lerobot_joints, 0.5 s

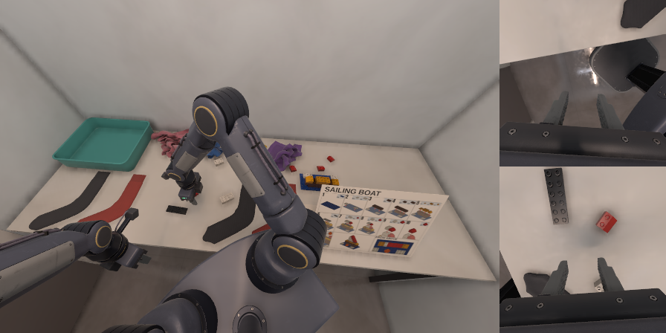R joints -25 57 -5 98 -25 36 -5, 448 -26 94, -1 -1 -100, 75 -66 0, 46. L joints -29 14 -25 137 -26 35 -26, 293 199 201, 0 0 -100, -80 -60 0, 44. Torso joints 588. Base. Head -33 55. Camera 34 -38 811, 49 -31 -82, -54 -84 0
{"right_j1.pos": -24.9, "right_j2.pos": 57.2, "right_j3.pos": -4.8, "right_j4.pos": 97.7, "right_j5.pos": -25.5, "right_j6.pos": 36.0, "right_j7.pos": -4.7, "right_grip.pos": 41, "left_j1.pos": -29.0, "left_j2.pos": 13.8, "left_j3.pos": -24.8, "left_j4.pos": 136.8, "left_j5.pos": -25.6, "left_j6.pos": 35.0, "left_j7.pos": -26.4, "left_grip.pos": 40, "t1.pos": 587.6, "forward.pos": 0.0, "left.pos": 0.0, "turn_left.pos": 0.0, "pan.pos": -32.6, "tilt.pos": 54.7}

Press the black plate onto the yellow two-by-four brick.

{"right_j1.pos": -30.0, "right_j2.pos": 71.4, "right_j3.pos": -2.1, "right_j4.pos": 77.5, "right_j5.pos": -22.5, "right_j6.pos": 43.6, "right_j7.pos": -1.4, "right_grip.pos": 41, "left_j1.pos": -29.0, "left_j2.pos": 13.8, "left_j3.pos": -24.8, "left_j4.pos": 136.8, "left_j5.pos": -25.6, "left_j6.pos": 35.0, "left_j7.pos": -26.5, "left_grip.pos": 40, "t1.pos": 587.6, "forward.pos": 0.0, "left.pos": -0.1, "turn_left.pos": 0.0, "pan.pos": -32.5, "tilt.pos": 54.7}
